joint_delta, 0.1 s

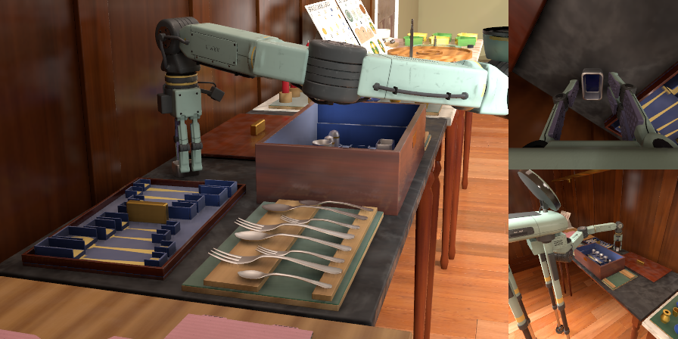R joints -42 99 87 69 82 96 111, 846 75 814, 0 0 -100, -66 75 0, 49. Torso joints 543. Base. Camera 265 1359 1197, 31 -91 -28, -95 -31 -2

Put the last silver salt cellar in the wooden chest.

R500500500500500500500480
